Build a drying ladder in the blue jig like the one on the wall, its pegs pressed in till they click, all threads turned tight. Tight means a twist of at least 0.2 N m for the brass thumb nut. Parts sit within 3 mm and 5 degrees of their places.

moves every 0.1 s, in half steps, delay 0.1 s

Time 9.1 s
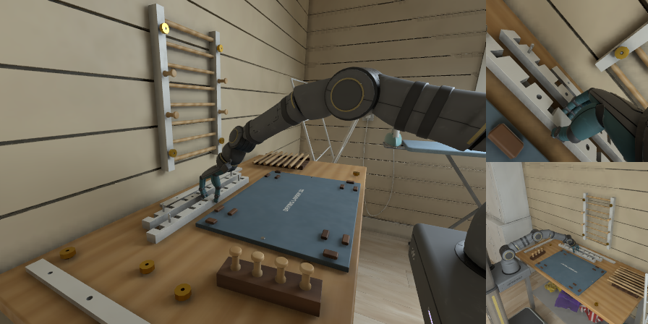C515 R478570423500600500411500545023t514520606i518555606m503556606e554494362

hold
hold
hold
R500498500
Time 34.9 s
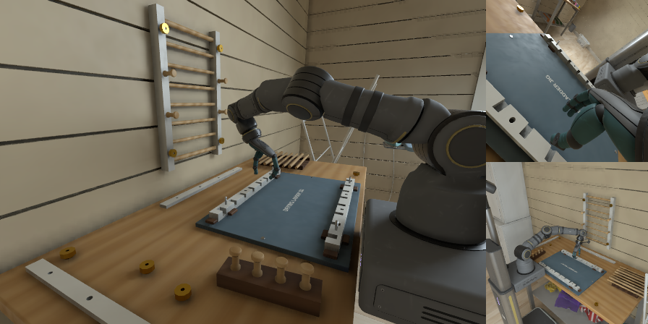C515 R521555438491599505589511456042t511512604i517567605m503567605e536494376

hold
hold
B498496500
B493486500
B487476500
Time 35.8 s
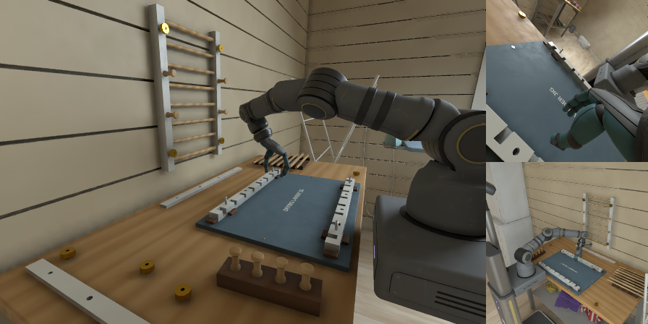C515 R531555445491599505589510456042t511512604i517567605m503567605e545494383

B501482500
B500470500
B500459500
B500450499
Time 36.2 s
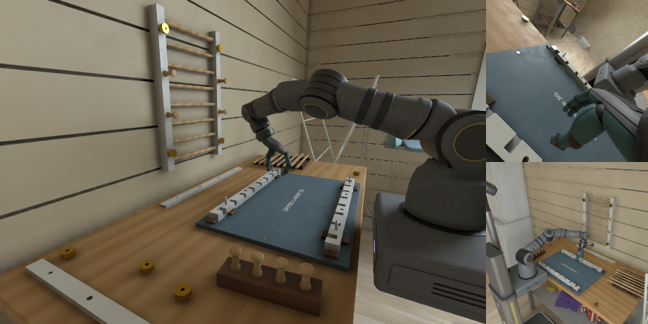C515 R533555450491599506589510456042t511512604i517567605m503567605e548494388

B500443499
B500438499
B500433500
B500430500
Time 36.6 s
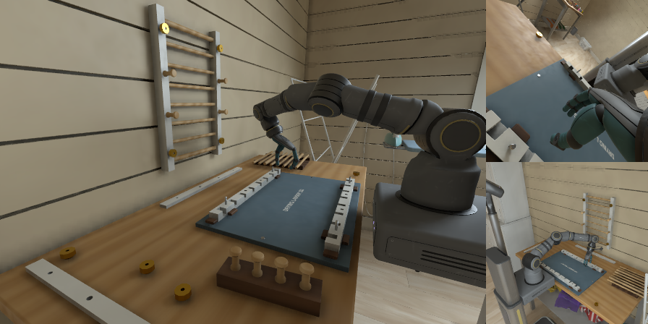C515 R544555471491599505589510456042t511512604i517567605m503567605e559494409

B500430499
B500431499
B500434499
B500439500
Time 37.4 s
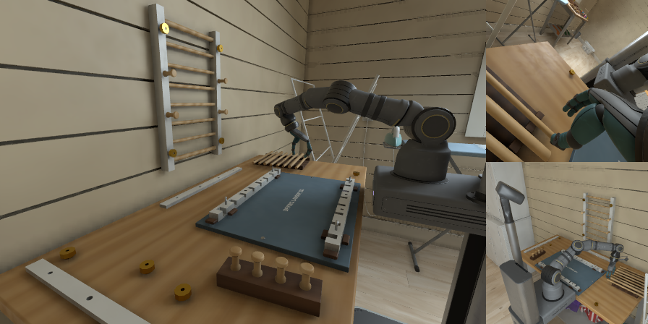C515 R569555518491599505589510455042t511512604i517567605m503567605e584494455

B500483500
hold
hold
hold
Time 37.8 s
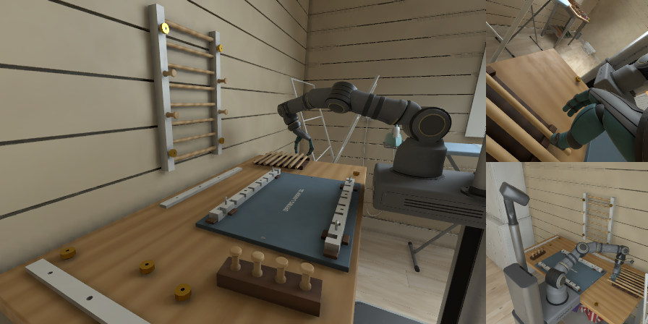C515 R573555525491599505589510455042t511512604i517567605m503567605e588494463

hold
hold
R508500518502500504500t502504500i500496500m500496500
R515502536503498508500t502509500i500491500m500490500
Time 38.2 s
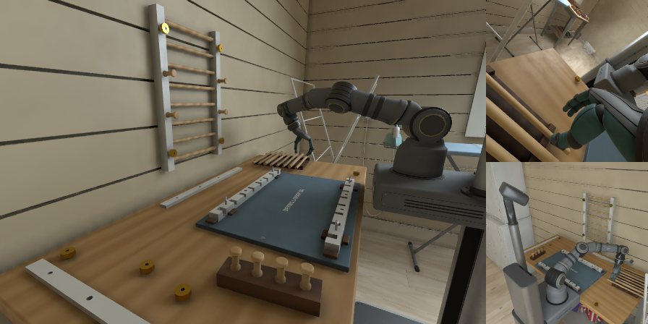C515 R573555525491599505589510455042t511512604i517567605m503567605e588494462

R529512571508496518500t502504500i500496500m500497500
R539524591511494526500t502519495i500488497m500494498
R534538581509496522500t500502500i500497500m500496500
R520542552t500502500i500497500
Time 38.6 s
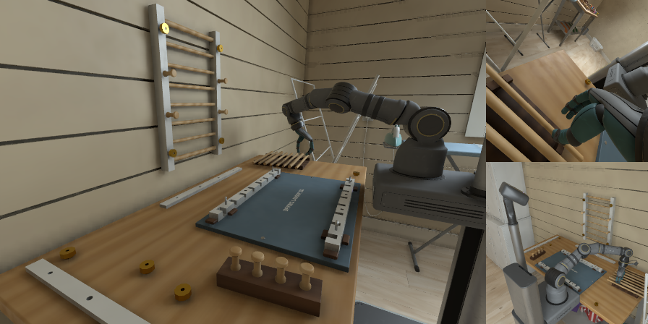C515 R577557535481598509588521458026t513521604i517559605m503561605e591494468

R508532521t499498502i500499501m500496501
R503516508t501513497i500491498m500496499
Rt500500501i500499501m500498500
R500500500t501508498i500495499m500496499
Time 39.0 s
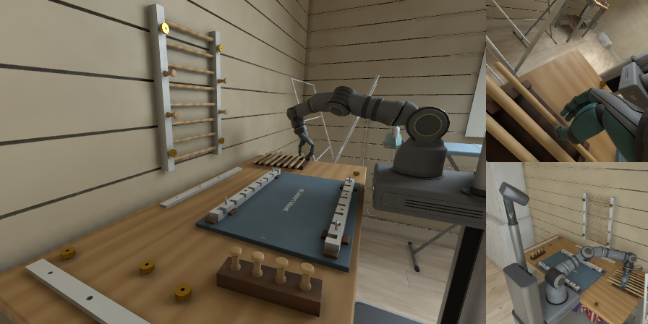C515 R580563542476597511587526459016t513526604i517553605m503555605e593497473

Rt500494501i500504501m500501500
Rt500496501
hold
hold
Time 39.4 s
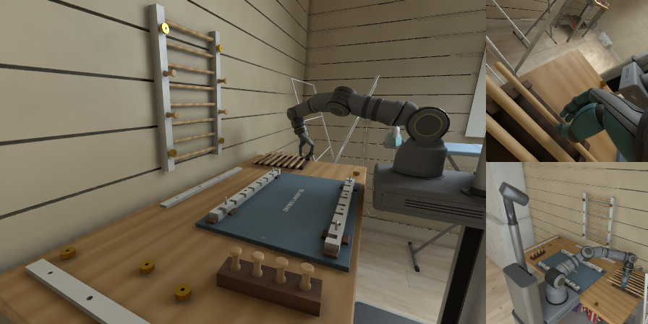C515 R580563542476597511587526459014t513527604i517553605m503554605e593497473

R500508503
R500516506500498500500
R500522506
R500522503
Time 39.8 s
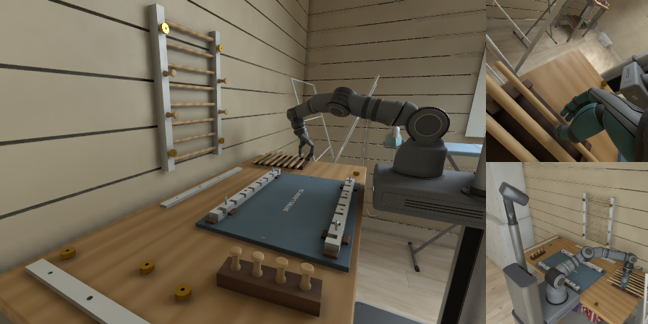C515 R580565543476597511588526459018t513524605i517555605m503555605e593498474

R501518501
R501514501
hold
R500502500
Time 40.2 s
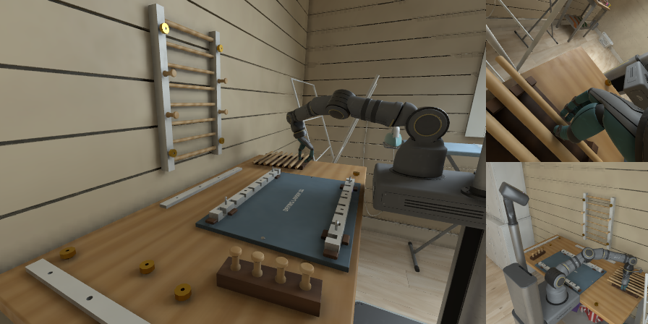C515 R580568543476597511588526460018t513524605i517555605m503555605e593500474

hold
hold
Rt500507500i500493500m500494500
hold
hold
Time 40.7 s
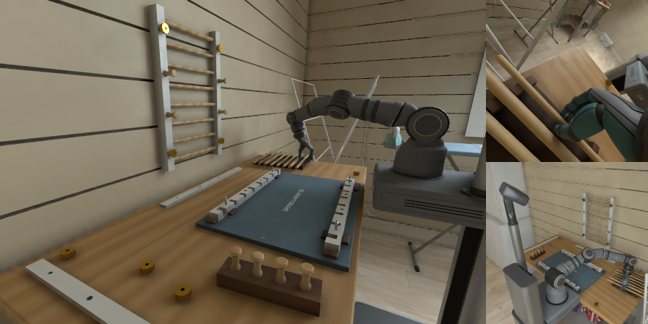C515 R580568543476597511588526460013t513527605i518552605m503552605e593500474

Ri500496500m500498500
Rt501505499i500495499m500497500
Rt501507498i500493499m501496500
Rt501510497i500491498m501495500
Rt501511496i500491497m501495499
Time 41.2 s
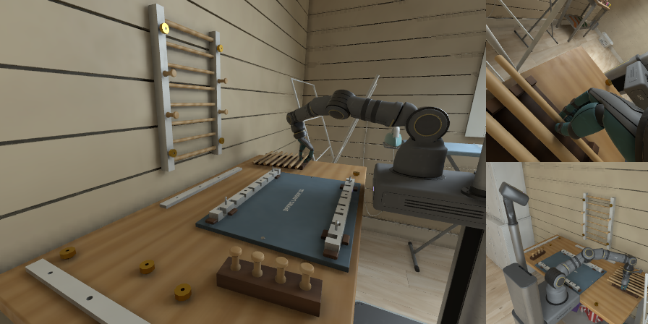C515 R580568543476597511588526460007t513529605i518549607m504549606e593500474

Rt501513495m500495497
Rt501514495i499495497m500495496
hold
hold
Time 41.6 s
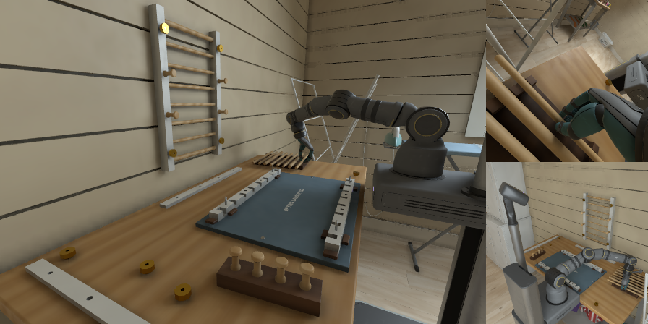C515 R580568543476597511588526460007t513530605i518549606m504549606e593500474

hold
R500494500
R500486500
R500464500
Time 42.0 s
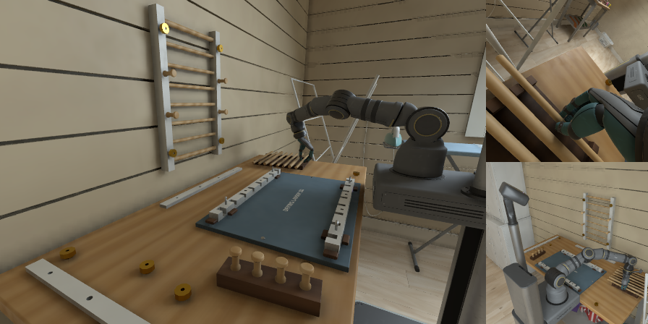C515 R580568543476597511588526460007t513530604i518550606m504550605e593500474

R500446494
R495430470500492497500
R486428438500482497500
R478448403498460493500e466436392
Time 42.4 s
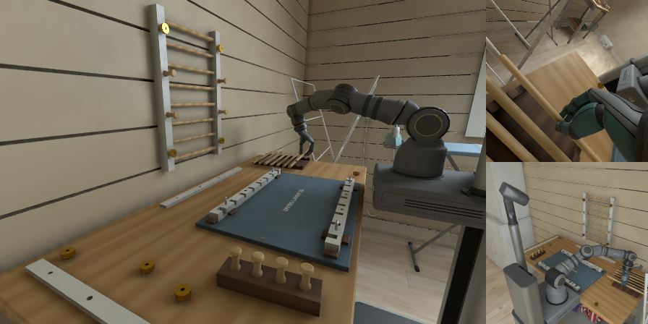C515 R579558540477597510589525462007t513530604i518550606m504550605e593495472

R474476381497440489500e468442367
R470496368497424486500
R469500362498418485500
R469500362501416484500
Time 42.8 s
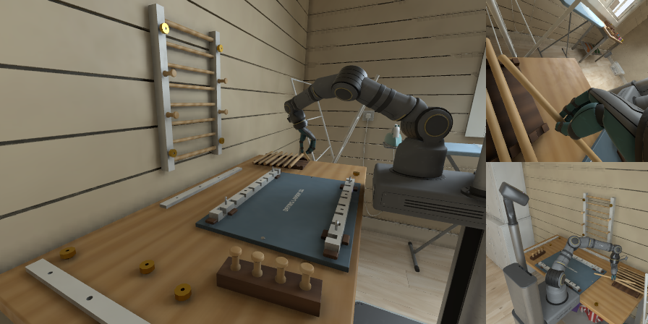C515 R574553518481598501598519498007t513530604i518550606m504550605e588483449

R469500362502416483500
R469500362504418484500
R468502361505418486500
R468500361507418487500
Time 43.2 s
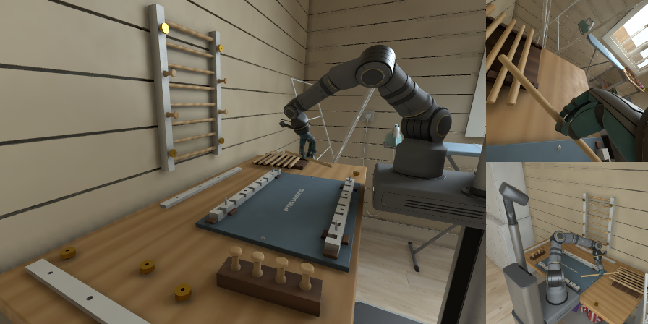C515 R569553492492600496586509549007t513530604i518550606m504550605e593474424

R468502361508420488500
R470508365508432491500
R473516376505450494500
R481530417503472497500
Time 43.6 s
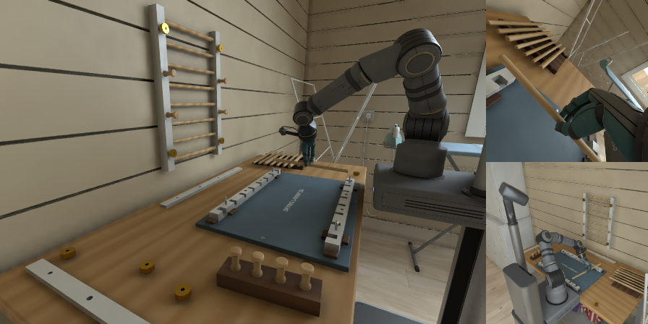C515 R564554467500600499554501584007t513530604i518550606m504550605e606469405

R491542459
R498534490
hold
R500502503
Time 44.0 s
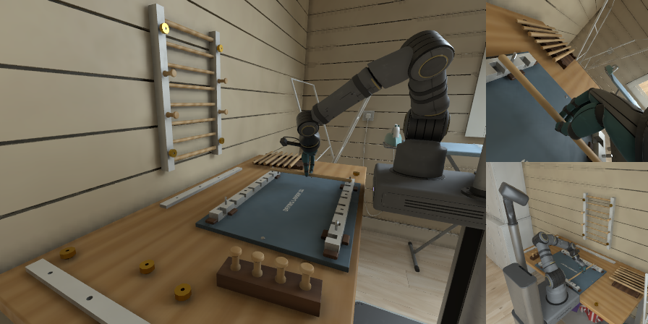C515 R562561458501600500547499588007t513530604i518550606m504550605e609471400

hold
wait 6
R499500504
hold
hold
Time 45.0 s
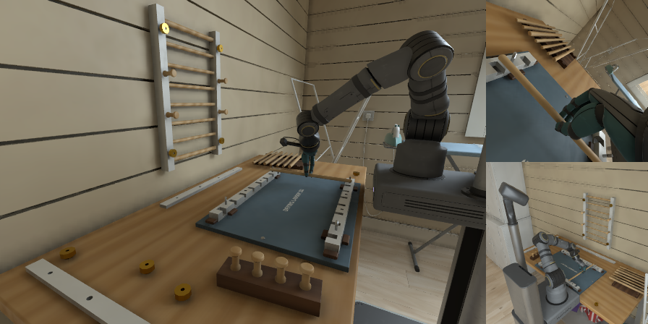C515 R562561458501600500547500588007t513530604i518550606m504550605e608471400

hold
R500498500500498500500
R499502501500494500500
R496504502500492503500
R493506504502494504500
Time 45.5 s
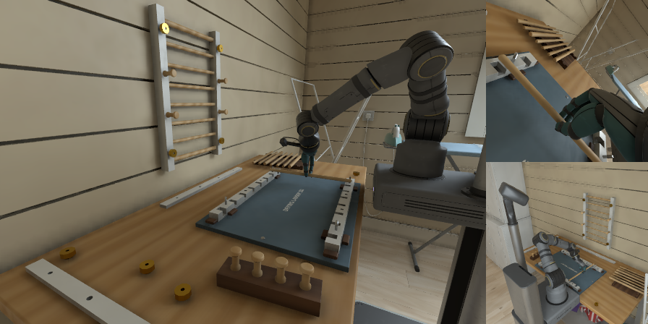C515 R561561459501600500545500589007t513530604i518550606m504550605e608471400

R493506504503496506500
R496508504503498506500
R500512503
R501512501
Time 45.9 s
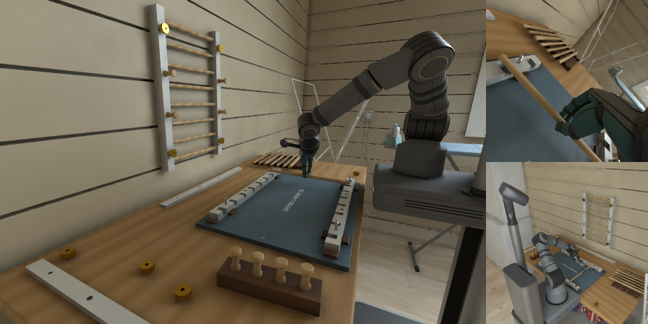C515 R560562459498600502543499590007t513530604i518550606m504550605e608472399

R504512501501500501500
R506508500
R507504498
R503504500499500499500
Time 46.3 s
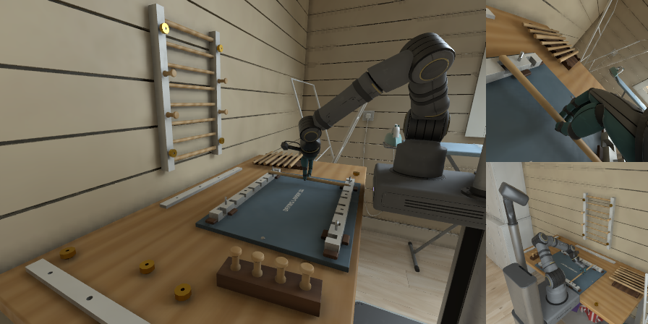C515 R561564459497600503543499590007t513530604i518550606m504550605e608473398

R501508501497500497500
R499510501496500496500
R499510501497500494500
hold
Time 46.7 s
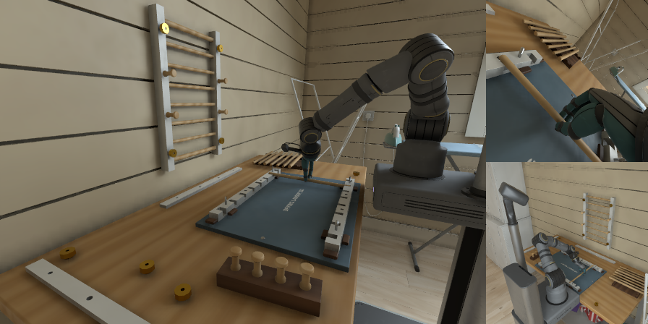C515 R561566458498600501543500590007t513530604i518550606m504550605e607473399

R500502503
hold
hold
Rt498491500i500507500m500509500
Rt497484499i500512500m501513499
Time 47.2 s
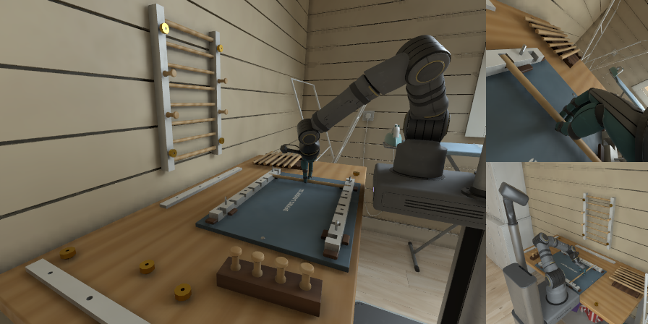C515 R561567459500600501543499590007t513530604i518550606m504550605e606474399

Rt498483498i500511499m501513498
Rt498491499i500506500m500506500
Rt500502500i500499500m499498501
Rt500506501i500496500m499495501
